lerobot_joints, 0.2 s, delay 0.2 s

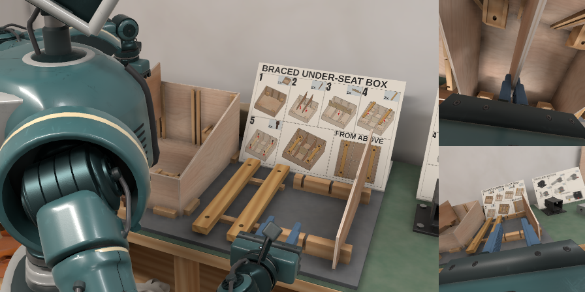R joints 19 52 -63 125 -74 -11 -66, 384 -29 181, 58 82 0, 82 -58 0, 40. L joints 94 131 -92 110 86 -90 34, 142 611 201, 3 4 -100, 82 -57 1, 6. Torso joints 498. Base. Camera 114 -761 723, 18 88 -44, 98 -20 1
{"right_j1.pos": 18.9, "right_j2.pos": 52.0, "right_j3.pos": -62.6, "right_j4.pos": 125.2, "right_j5.pos": -74.5, "right_j6.pos": -11.0, "right_j7.pos": -65.6, "right_grip.pos": 36, "left_j1.pos": 94.4, "left_j2.pos": 130.9, "left_j3.pos": -92.0, "left_j4.pos": 109.7, "left_j5.pos": 86.4, "left_j6.pos": -89.7, "left_j7.pos": 33.7, "left_grip.pos": 5, "t1.pos": 498.1, "forward.pos": 0.0, "left.pos": 0.0, "turn_left.pos": 0.0}

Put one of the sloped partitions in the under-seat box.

{"right_j1.pos": 17.2, "right_j2.pos": 51.2, "right_j3.pos": -61.1, "right_j4.pos": 124.4, "right_j5.pos": -77.9, "right_j6.pos": -10.0, "right_j7.pos": -63.2, "right_grip.pos": 36, "left_j1.pos": 96.3, "left_j2.pos": 131.1, "left_j3.pos": -96.8, "left_j4.pos": 109.6, "left_j5.pos": 84.0, "left_j6.pos": -86.9, "left_j7.pos": 33.9, "left_grip.pos": 0, "t1.pos": 503.3, "forward.pos": 0.0, "left.pos": -0.2, "turn_left.pos": 0.0}
